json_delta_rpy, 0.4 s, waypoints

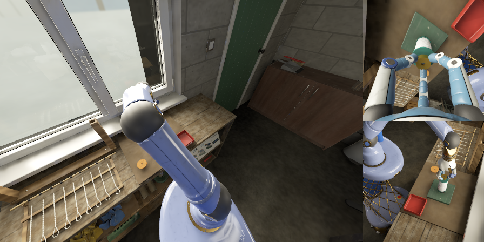R 531 136 181, 0 0 -100, -94 -34 0, 27, tips 0 -21 146, 18 10 146, -20 12 146. Base. Camera 16 125 742, 64 -22 -73, -32 -95 0

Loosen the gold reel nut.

{"arm": {"position": {"x": -0.7, "y": 0.6, "z": 0.8}, "rotation": {"roll": 0.1, "pitch": -0.4, "yaw": 55.1}, "grip": 0.09, "thumb": {"thumb_x": 0.0, "thumb_y": 12.1, "thumb_z": -5.6}, "index": {"index_x": -17.2, "index_y": -10.1, "index_z": -8.9}, "middle": {"middle_x": 16.7, "middle_y": -8.9, "middle_z": -8.6}}}
